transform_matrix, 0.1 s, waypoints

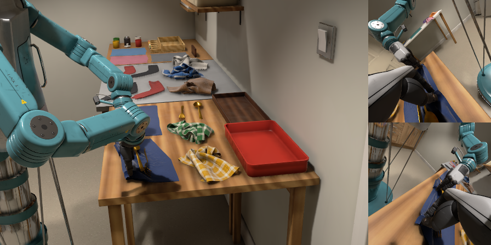R 376 -123 35, 1 -1 -100, -4 100 -1, 0, tips 15 37 125, 17 50 125, 6 45 63. L 368 25 34, 0 0 -100, -4 100 0, 0, tips 16 -40 125, 17 -54 126, 6 -45 62. Base. Camera 347 -1220 603, 17 92 -37, 98 -19 -3
right matrix: -0.999 -0.036 0.006 0.376 -0.036 0.999 -0.005 -0.123 -0.006 -0.005 -1.000 0.035; gripper: 0.000; thumb: 0.015 0.037 0.125; index: 0.017 0.050 0.125; middle: 0.006 0.045 0.063
left matrix: -0.999 -0.041 0.003 0.368 -0.041 0.999 0.002 0.025 -0.004 0.002 -1.000 0.034; gripper: 0.000; thumb: 0.016 -0.040 0.125; index: 0.017 -0.054 0.126; middle: 0.006 -0.045 0.062
base: 0.000 0.000 0.000

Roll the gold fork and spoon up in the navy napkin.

right matrix: -0.997 -0.037 -0.071 0.381 -0.037 0.999 0.002 -0.122 0.070 0.004 -0.998 0.040; thumb: 0.018 0.060 0.116; index: 0.021 0.030 0.116
left matrix: -0.997 -0.041 -0.073 0.374 -0.041 0.999 0.002 0.026 0.073 0.005 -0.997 0.040; gripper: 0.001; thumb: 0.017 -0.062 0.116; index: 0.020 -0.031 0.117; middle: 0.006 -0.045 0.063
